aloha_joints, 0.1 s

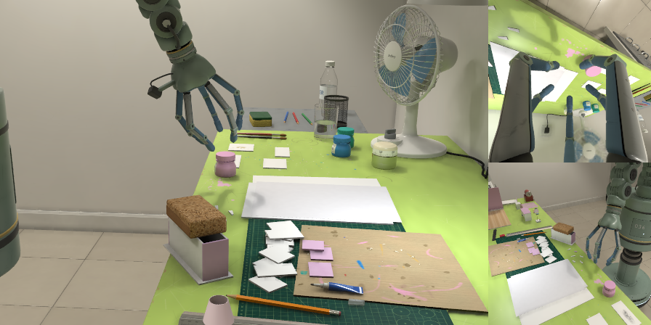R joints 21 12 3 28 9 2 -51, 551 -192 122, 43 -10 -90, 87 31 38, 73, tips 0 -43 191, 40 -13 191, 25 34 191, -25 34 191, -39 -13 191. Torso joints 113. Camera -274 -1178 455, 64 71 -29, 74 -67 2
[0.371, 0.213, 0.053, 0.490, 0.152, 0.033, -0.895, 0.40, 0.000, -0.043, 0.191, 0.040, -0.013, 0.191, 0.025, 0.034, 0.191, -0.025, 0.034, 0.191, -0.039, -0.013, 0.191, 0.113]

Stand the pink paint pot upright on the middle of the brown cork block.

[0.283, 0.239, 0.027, 0.474, 0.172, 0.020, -0.867, 0.36, 0.000, -0.042, 0.191, 0.041, -0.013, 0.191, 0.025, 0.033, 0.191, -0.025, 0.033, 0.191, -0.040, -0.013, 0.191, 0.113]
